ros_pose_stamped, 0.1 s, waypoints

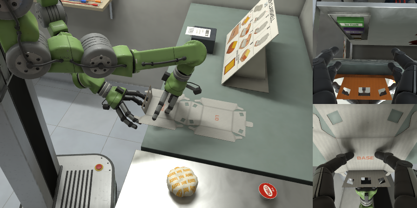R 457 -36 873, -32 11 -94, -31 -95 0, 42, tips 19 -30 147, 18 28 147, -18 99 132, -18 -99 132. L 371 -11 804, 82 -27 -50, 31 95 0, 110, tips 18 63 147, 18 -63 147, -18 -63 147, -18 63 147. Base. Camera 342 -836 1616, 8 73 -68, 100 -8 3
right_pose: {position: {x: 0.4574, y: -0.0364, z: 0.8728}, orientation: {x: -0.974, y: 0.154, z: 0.166, w: 0.028}}
right_gripper: {position: 0.0420}
right_thumb: {thumb_x: 0.0190, thumb_y: -0.0297, thumb_z: 0.1466}
right_index: {index_x: 0.0184, index_y: 0.0283, index_z: 0.1466}
right_middle: {middle_x: -0.0184, middle_y: 0.0988, middle_z: 0.1321}
right_ring: {ring_x: -0.0184, ring_y: -0.0988, ring_z: 0.1323}
left_pose: {position: {x: 0.3708, y: -0.0106, z: 0.8036}, orientation: {x: 0.138, y: 0.856, z: -0.079, w: 0.492}}
left_gripper: {position: 0.1098}
left_thumb: {thumb_x: 0.0184, thumb_y: 0.0631, thumb_z: 0.1473}
left_index: {index_x: 0.0184, index_y: -0.0627, index_z: 0.1473}
left_middle: {middle_x: -0.0184, middle_y: -0.0627, middle_z: 0.1473}
left_ring: {ring_x: -0.0184, ring_y: 0.0627, ring_z: 0.1473}
base: {forward: 0.0000, left: 0.0000, turn_left: 0.000}

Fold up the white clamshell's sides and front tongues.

right_pose: {position: {x: 0.4557, y: -0.0382, z: 0.8656}, orientation: {x: -0.973, y: 0.154, z: 0.171, w: 0.026}}
right_gripper: {position: 0.0422}
right_thumb: {thumb_x: 0.0193, thumb_y: -0.0291, thumb_z: 0.1469}
right_index: {index_x: 0.0194, index_y: 0.0293, index_z: 0.1478}
right_middle: {middle_x: -0.0184, middle_y: 0.0980, middle_z: 0.1325}
right_ring: {ring_x: -0.0184, ring_y: -0.0987, ring_z: 0.1324}
left_pose: {position: {x: 0.3745, y: -0.0120, z: 0.8057}, orientation: {x: 0.139, y: 0.858, z: -0.081, w: 0.488}}
left_gripper: {position: 0.1261}
left_thumb: {thumb_x: 0.0184, thumb_y: 0.0737, thumb_z: 0.1462}
left_index: {index_x: 0.0184, index_y: -0.0738, index_z: 0.1462}
left_middle: {middle_x: -0.0184, middle_y: -0.0738, middle_z: 0.1462}
left_ring: {ring_x: -0.0184, ring_y: 0.0738, ring_z: 0.1462}
base: {forward: -0.0004, left: 0.0001, turn_left: 0.000}
